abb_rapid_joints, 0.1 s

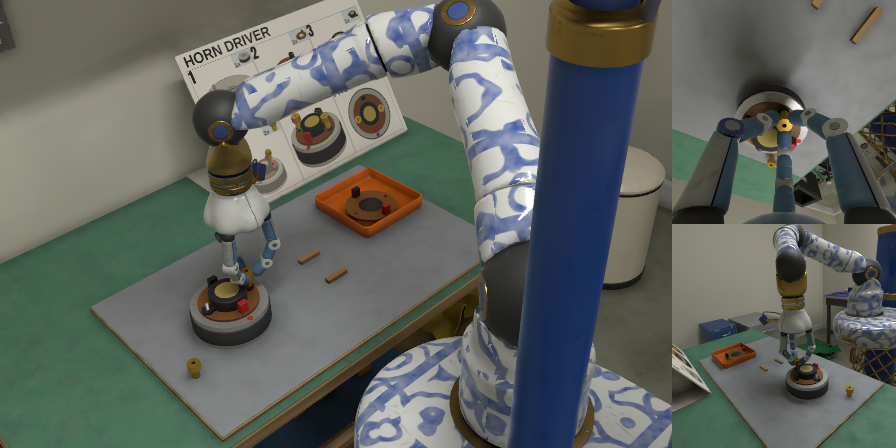R joints 41 61 73 104 -64 69 -129, 517 56 89, 0 -1 -100, -100 -4 0, 14, tips 0 -14 147, 13 7 147, -13 8 147. Torso joints 527. Base. Camera -289 537 834, 63 -51 -59, -66 -75 -5
MoveAbsJ [41.1,60.8,73.2,103.9,-63.8,69.2,-129.1], vmax, fine, tool0;
g_MoveTo 13.8;
Set_thumb [0.0,-14.4,147.0];
Set_index [13.1,7.2,146.7];
Set_middle [-13.2,8.0,146.8];
Set_torso [527.1];
Set_base [0.0,0.0,0.0];

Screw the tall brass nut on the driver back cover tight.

MoveAbsJ [40.1,58.2,70.5,103.9,-61.0,66.7,-112.3], vmax, fine, tool0;
g_MoveTo 0.3;
Set_thumb [0.0,-4.5,142.4];
Set_index [2.8,1.8,141.1];
Set_middle [-1.7,0.7,140.7];
Set_base [0.1,-0.1,0.0];
